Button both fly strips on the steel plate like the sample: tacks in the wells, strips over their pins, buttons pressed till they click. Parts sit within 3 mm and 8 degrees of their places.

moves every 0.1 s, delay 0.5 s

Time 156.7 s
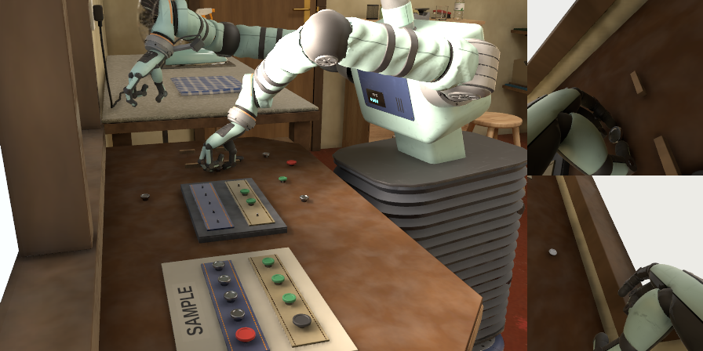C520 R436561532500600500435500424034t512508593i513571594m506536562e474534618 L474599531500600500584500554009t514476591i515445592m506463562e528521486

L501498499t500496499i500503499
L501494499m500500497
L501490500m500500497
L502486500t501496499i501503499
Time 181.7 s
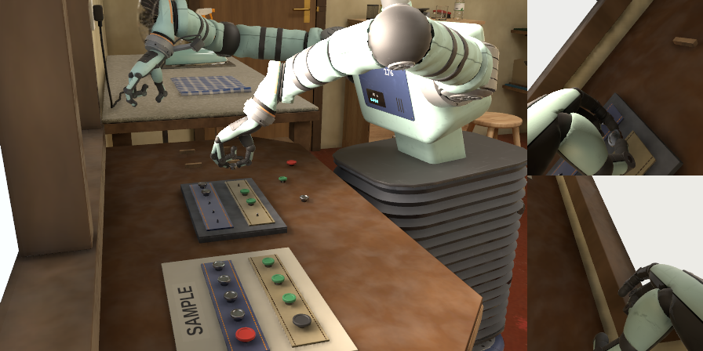C520 R436561532500600500435500424034t512508593i513571594m506536562e474533618 L482588500500600501598500517006t515475590i515449591m506463554e552517451

L497502489
L500500496t501497499i501503499
Lt500498499m500501502
L501498501i500502499
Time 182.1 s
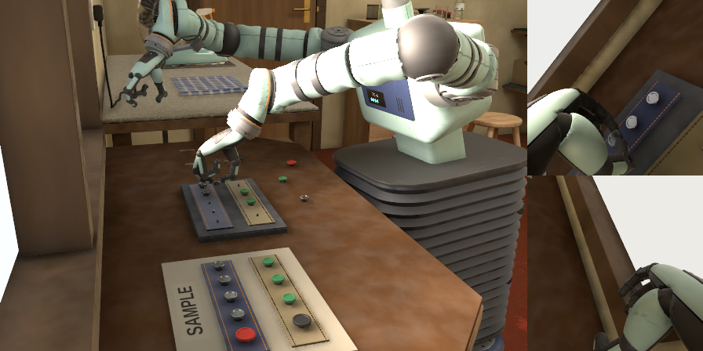C520 R436561532500600500435500424034t512508593i513571594m506536562e474534618 L476589478500600501598499517006t515475590i515449591m506462554e560521444

Lt500498499
Lm500500501
L501499501
L501503504
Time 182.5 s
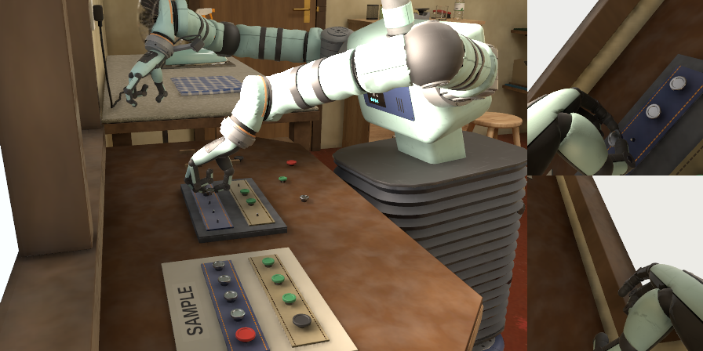C520 R436561532500600500435500424034t512508593i513571594m506536562e474533618 L474590474500600501598500517006t515475590i515449591m506462554e560522443

L500508506499499500500
L500507504
L501504501
L501503500
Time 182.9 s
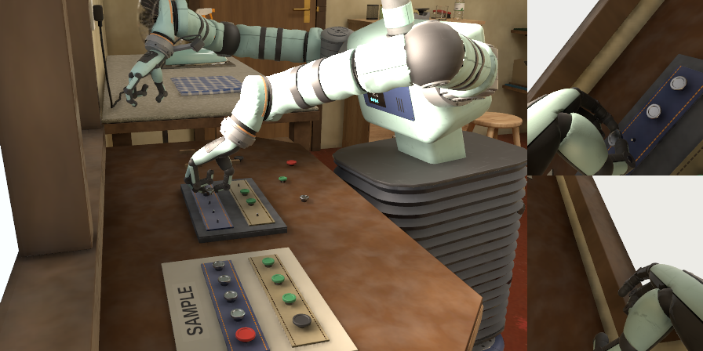C520 R436561532500600500435500424034t512508593i513571594m506536562e474533618 L474590474500600501598500517006t515475590i515449592m506463556e560522443

L501502500
L501502501
L501501501
hold
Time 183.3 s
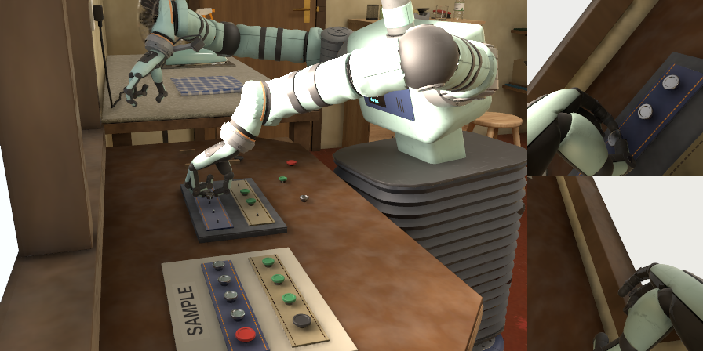C520 R436561532500600500435500424034t512508593i513571594m506536562e474533618 L474593475500600500598500518006t515475590i515449592m506463556e559524444

hold
Li500502499
Lt500499500i500501500
Lt500501500i500499500
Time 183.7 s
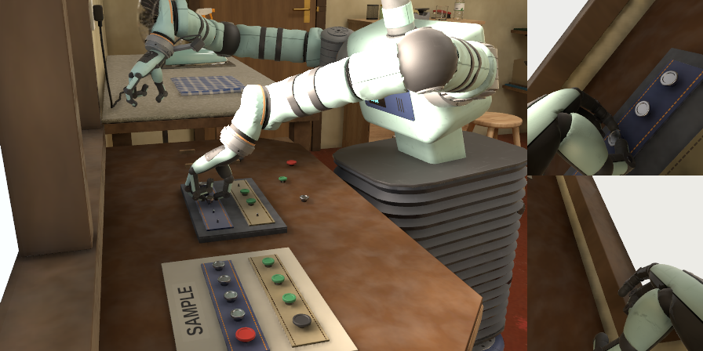C520 R436561532500600500435500424034t512508593i513571594m506536562e474533618 L474594475500600500598500518006t515475590i515449592m506463556e558525444

Lt500502500i500499500
Lt500502500i500498500
Lt500503500i500497500
hold
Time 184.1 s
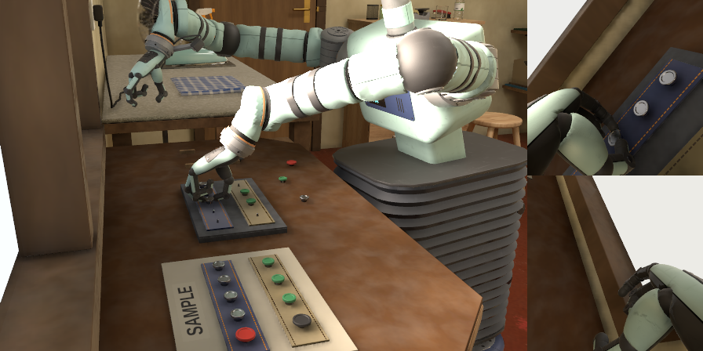C520 R436561532500600500435500424034t512508593i513571594m506536562e474533618 L474595475500600500598500518006t515475590i515449592m506463556e558525444

Lt499500500i500497500m500500502
Lt500499500m500500504
L501496501t500499500m500500504
L501494500m500500503
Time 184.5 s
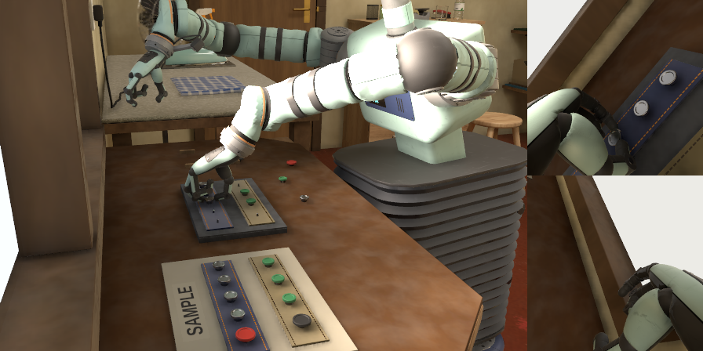C520 R436561532500600500435500424034t512508593i513571594m506536562e474533618 L474595475500600500598500518009t515477590i515447592m506463556e558525444

L502493500m500500502
L502493500
L502495499
L501497499m500500501
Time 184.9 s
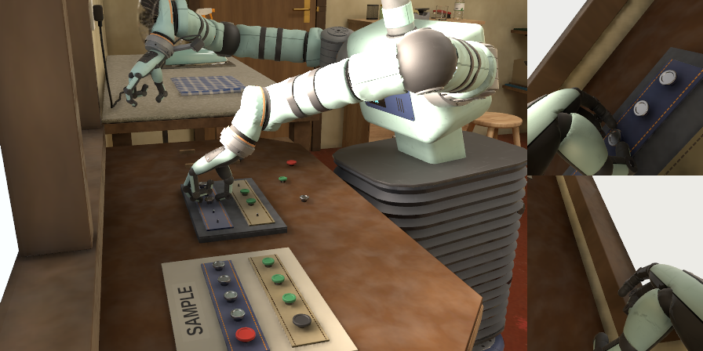C520 R436561532500600500435500424034t512508593i513571594m506536562e474533618 L474595475500600500598500518012t514478590i515444592m506463558e558525444

hold
hold
Lt500497500i500503500
Lt500495500i500505500
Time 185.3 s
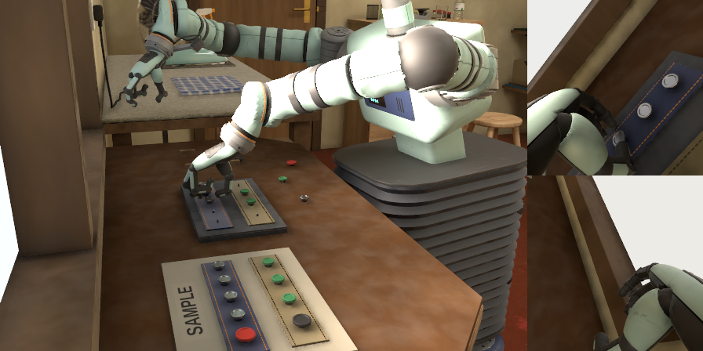C520 R436561532500600500435500424034t512508593i513571594m506536562e474533618 L474592475500600500598500518012t514478590i515443592m506463562e559524444

Li500505500
Li500506500
Li501505500
Lt500499500
Lt500498500
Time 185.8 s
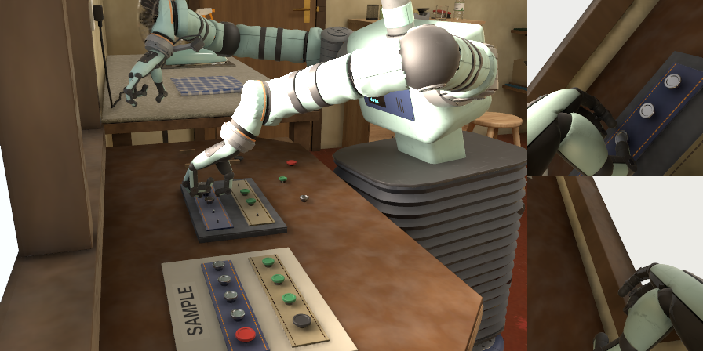C520 R436561532500600500435500424034t512508593i513571594m506536562e474533618 L474592475500600500598500518011t515477590i515444592m505463562e559524444

Lt500497500
Lt500500499i500501499
Lt500498498i500503498m500500498
L501499501t500501500i500501500m499500500
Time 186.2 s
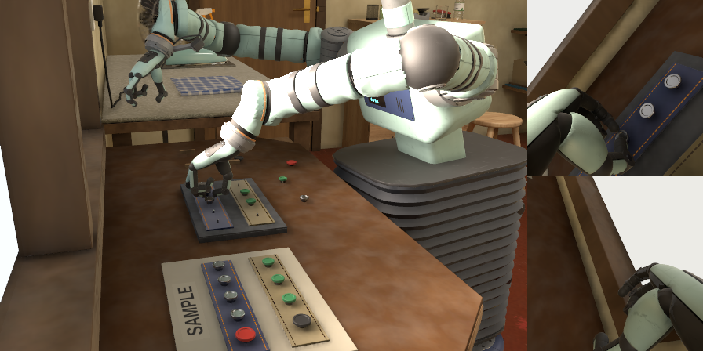C520 R436561532500600500435500424034t512508593i513571594m506536562e474533618 L474592475500600500598500518003t515473591i515451592m506463562e559524444

L501501501t500498499i500502499m500500499
L501504501500501500500t500497499i500502499m500500497
L501507500t500498501i500499501m500500501
L502509500t500499501i499497502
L502512500m500500502
L501515500t500500502
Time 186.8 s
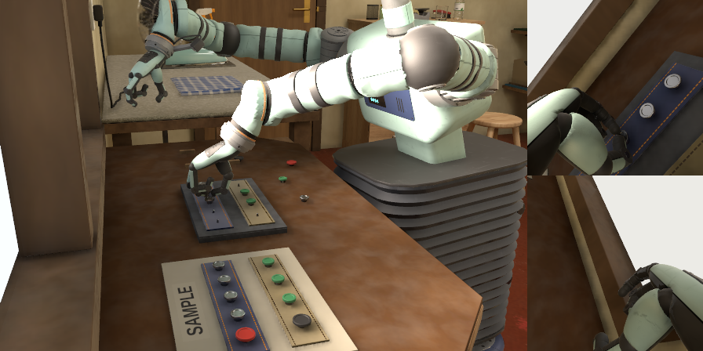C520 R436561532500600500435500424034t512508593i513571594m506536562e474533618 L474592475500600500598500518000t515470589i516454591m505463561e559524444

L501515500t501501501i500500501
L501513500t501499501i500502501m500500498
L501506500m500500497
L501498500500500499500e498496502
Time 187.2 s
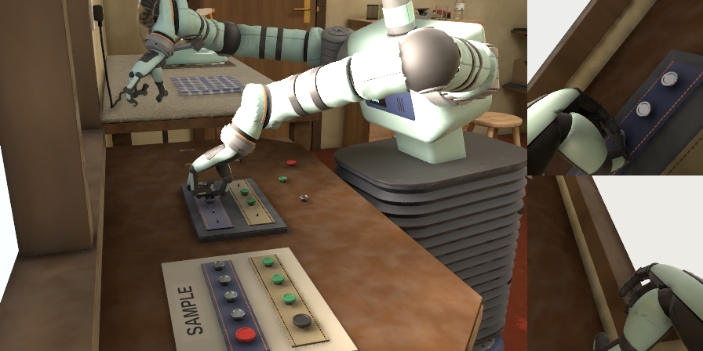C520 R436560532500600500435499424034t512508593i513571594m506536562e474533618 L474593475499600500598501517000t514468589i516455590m505464562e559525444

L502497500m500500497
hold
Lt501499501m500500497
L502498500
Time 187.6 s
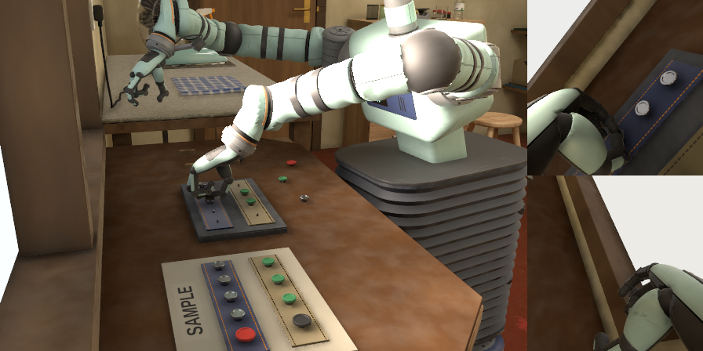C520 R436561532500600500435500424034t512508593i513571594m506536562e474534618 L474594475499600500598501518000t514468587i516454588m505464562e558526444

Li500499501m500499498
L501497502500501500500t500501500i500498501
L502491508500504500500t499505501i499494501m500500502
L503486516500506500500t499511502i498488501m500500505
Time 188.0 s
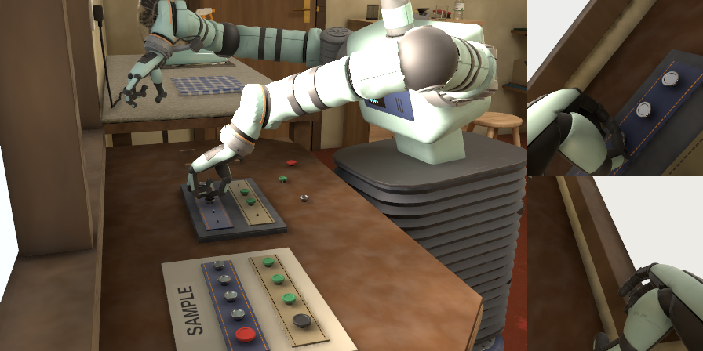C520 R435561532500600500435500424034t512508593i513571594m506536562e474534618 L474593475500600500598500518000t515467589i516456589m505464558e559524444

L504486526500508500500t499514502i498486501m500501506
L506490535500510500500
L506494542500511500500t500506500
L506497546500510500500t500502499m500500501
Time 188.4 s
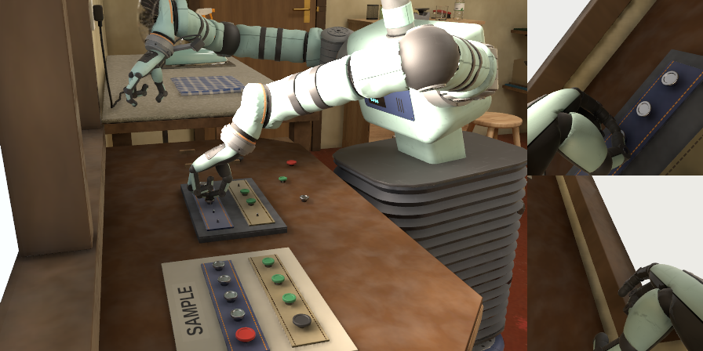C520 R436561532500600500435500424034t512508593i513571594m506536562e474534618 L474593476500600500599500516000t515467589i516454591m506463555e559523444

L507498548500510500500t500501499
L508498548501511500500e481498517
L508499548501510500500
L507499548500510500500
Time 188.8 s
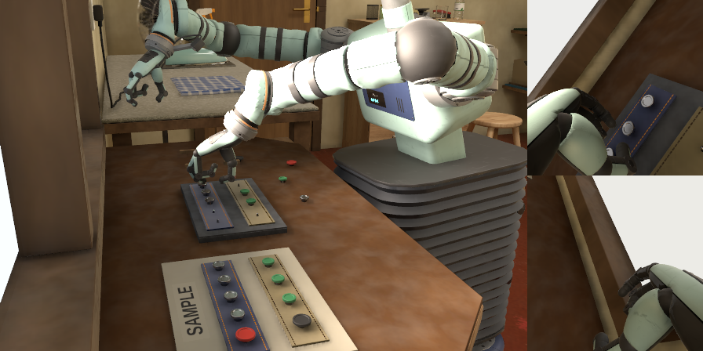C520 R436560532500600500435500424034t512508593i513571594m506536562e474533618 L476588486500600500600500505015t514480591i514441592m506464561e557521445

L507499548500511500500
L507499547501510500500
L507501547501510500500
L507502545500510500500
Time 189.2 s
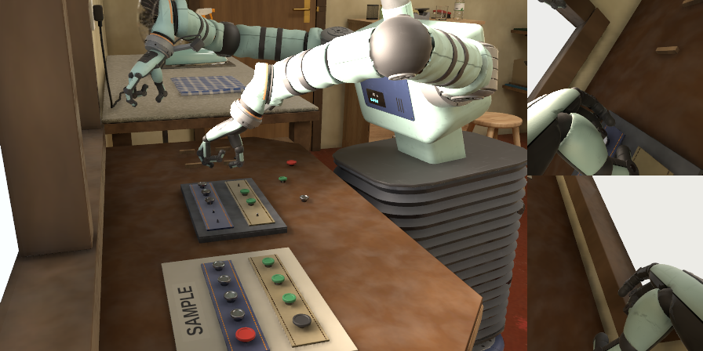C520 R436561532500600500435500424034t512508593i513571594m506536562e474533618 L478588506500600500599500489017t514482590i514439592m506464562e550520452

L507505539500510500500
L506507532501510500500
L504506522501509500500
L503503514501506501500
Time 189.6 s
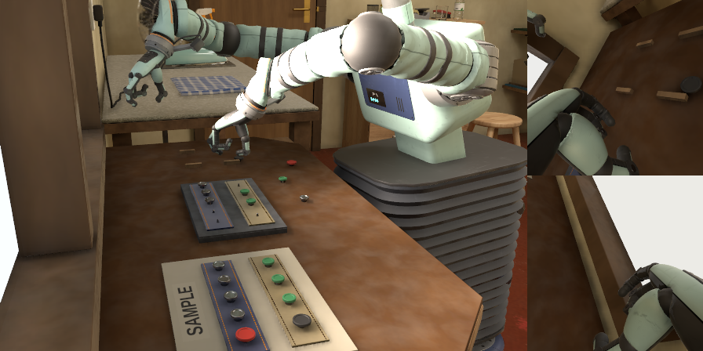C520 R436561532500600500435500424034t512508593i513571594m506536562e474533618 L481588527500600500597500474018t514482590i514439592m506464562e541520461

L502500506500503501500
L502499501500501500500
hold
hold
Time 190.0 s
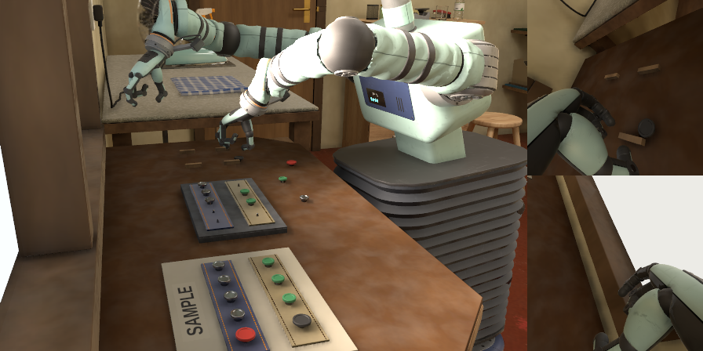C520 R436561532500600500435500424034t512508593i513571594m506536562e474533618 L483591546500600500591499458018t514482590i514439592m506464562e533524472

hold
hold
hold
hold
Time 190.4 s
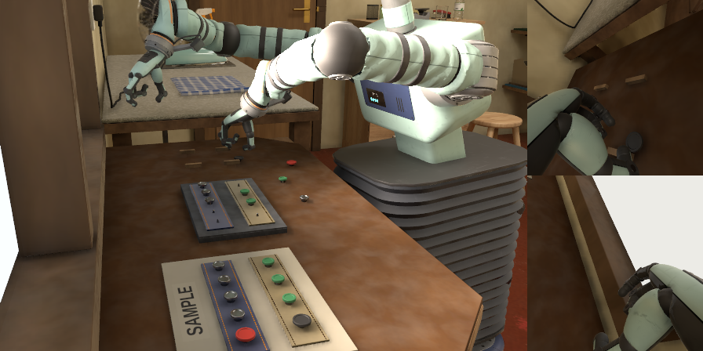C520 R436561532500600500435500424034t512508593i513571594m506536562e474533618 L483592549500600500589500454018t514482590i514439592m506464562e532525473

L503506500
L504513501
L504513501
L502510501e498507502
L502507500
L502503500
L502501500
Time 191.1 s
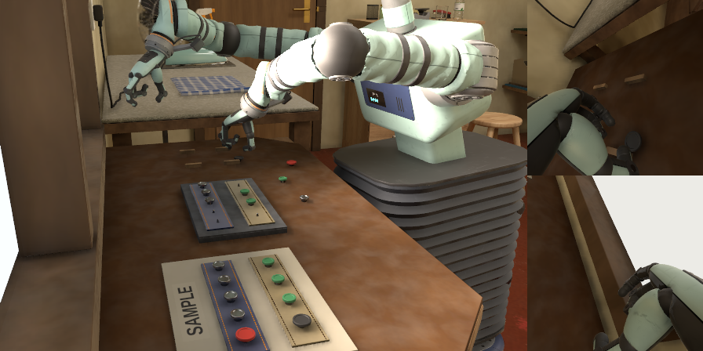C520 R436561532500600500435500424034t512508593i513571594m506536562e474533618 L483593549500600500589500454018t514482590i514439592m506464562e532526473

hold
hold
L501498500
hold
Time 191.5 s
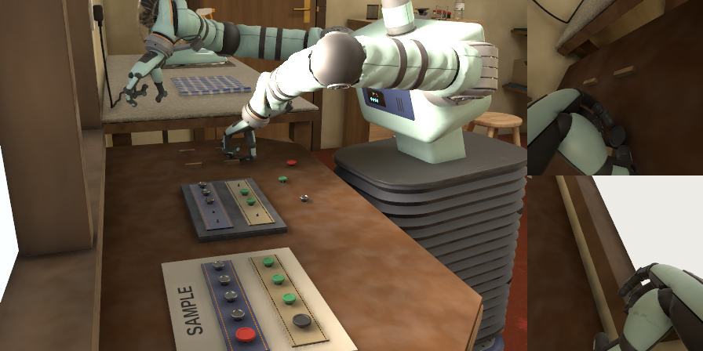C520 R436561532500600500435500424034t512508593i513571594m506536562e474533618 L484599549500600500589500454018t514482590i514439592m506464562e531529473

hold
Lt501495500i501505500
hold
Li500505500
Lt500498500i500505500
Lt500502500i500501499
Lt500501499i501502498m500500499
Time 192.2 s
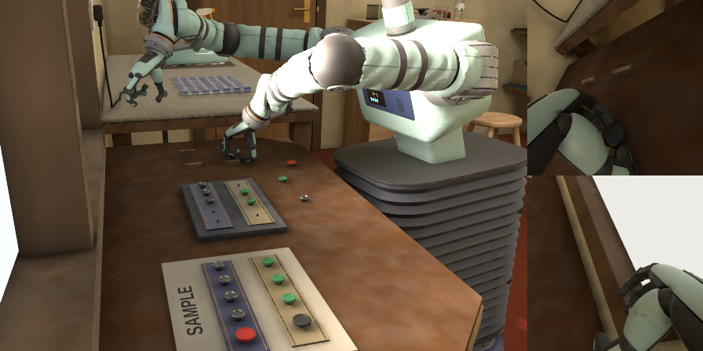C520 R436561532500600500435500424034t512508593i513571594m506536562e474533618 L484599549500600500589500454018t514482590i514439592m506464562e531529473

Lt500498499i501503498m500500497
Lt500497499
L501496500t500496499i500503500m500500497
L501492500i500504500m500500497
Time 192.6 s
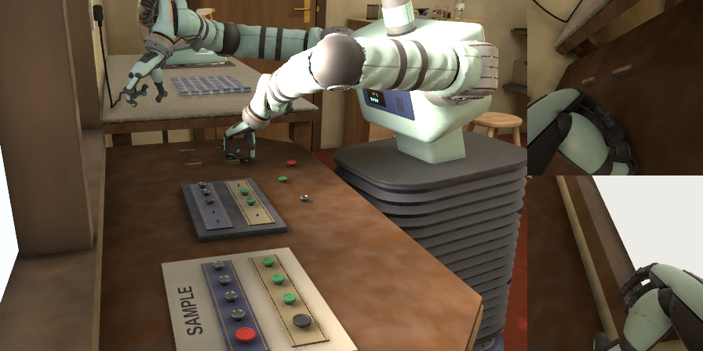C520 R436561532500600500435500424034t512508593i513571594m506536562e474533618 L484599549500600500589500454011t515478591i514445592m506464562e531529473

L502488500i500504499
L502485499t500497499i501505498m500500497
L502483492
L503483481
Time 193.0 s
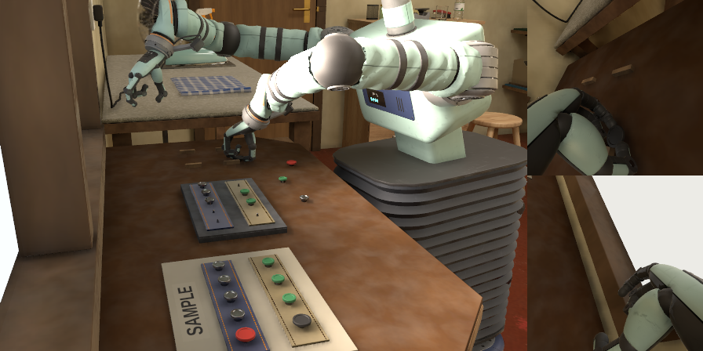C520 R436561532500600500435500424034t512508593i513571594m506536562e474533618 L484599549500600500589500454010t514478590i515446591m506464560e531529473

L505485468
L507487456m500499499
L508491449
L508496447
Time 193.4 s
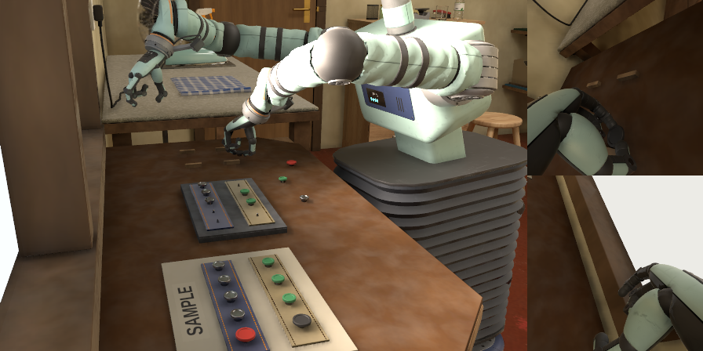C520 R436561532500600500435500424034t512508593i513571594m506536562e474533618 L484594549500600500589500454009t514477590i515446592m506464556e533525472

L508498446e533499468
L508499446e534497472
L507499447e534499475
L508499447
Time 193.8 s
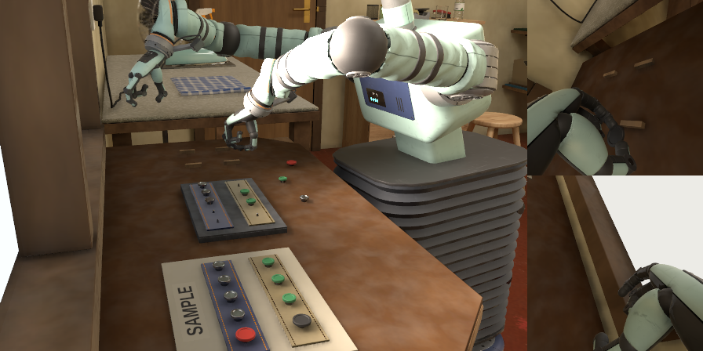C520 R436561532500600500435500424034t512508593i513571594m506536562e474533618 L486588536500600500589500454010t514477590i515446592m506463555e540522462

L508499447
L507498447
L507498447
L508499448
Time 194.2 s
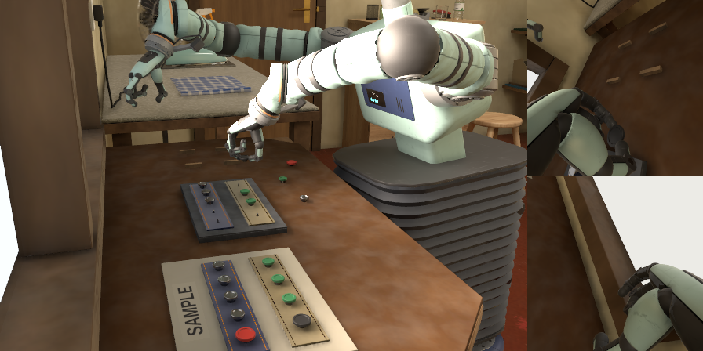C520 R436561532500600500435500424034t512508593i513571594m506536562e474534618 L489588512500600500589500454010t514477590i515446592m506463554e555521447

L507500452
L506501458
L505502468
L503503478
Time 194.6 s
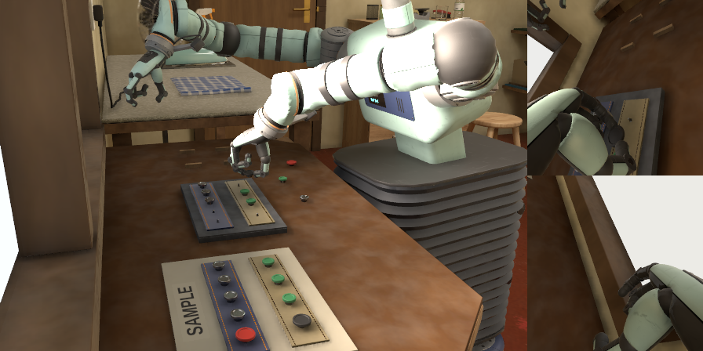C520 R436561532500600500435500424034t512508593i513571594m506536562e474534618 L492588489500600500589500454010t514477590i515446592m506463554e571522438

L502502488
L501500496
hold
hold
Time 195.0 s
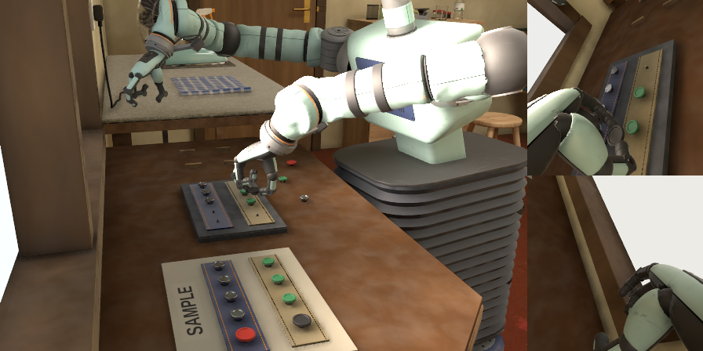C520 R436561532500600500435500424034t512508593i513571594m506536562e474534618 L495588467500600501589500454010t514477590i515446592m506463554e583524434

hold
hold
L500498502
L500498503
